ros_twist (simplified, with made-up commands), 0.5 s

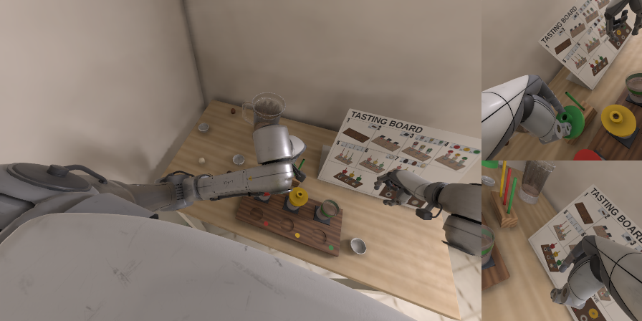R 503 -333 133, 0 0 -100, 87 50 0, 21, tips 14 25 134, 17 76 136, 7 47 80, -11 43 71. L 463 -11 193, 0 1 -100, -92 40 0, 7, tips 16 -34 133, 17 -66 135, 7 -48 68, -11 -47 60. Base. Head 21 58. Camera 118 21 727, 49 19 -85, 35 -94 0

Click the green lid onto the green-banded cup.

right_twist: {linear: {x: 0.000, y: 0.000, z: 0.000}, angular: {x: 0.00, y: 0.00, z: 0.00}}
right_gripper: {position: 0.021}
right_thumb: {thumb_x: 0.000, thumb_y: 0.000, thumb_z: 0.000}
right_index: {index_x: 0.000, index_y: 0.000, index_z: 0.000}
right_middle: {middle_x: 0.000, middle_y: 0.000, middle_z: 0.000}
right_ring: {ring_x: 0.000, ring_y: 0.000, ring_z: 0.000}
left_twist: {linear: {x: -0.055, y: -0.231, z: -0.031}, angular: {x: 0.00, y: 0.00, z: -0.33}}
left_gripper: {position: 0.000}
left_thumb: {thumb_x: 0.000, thumb_y: 0.000, thumb_z: 0.000}
left_index: {index_x: 0.000, index_y: 0.000, index_z: 0.000}
left_middle: {middle_x: 0.000, middle_y: 0.000, middle_z: 0.000}
left_ring: {ring_x: 0.000, ring_y: 0.000, ring_z: 0.000}
cmd_vel: {linear: {x: 0.000, y: 0.000}, angular: {z: 0.000}}
head: {pan: 0.00, tilt: 0.00}
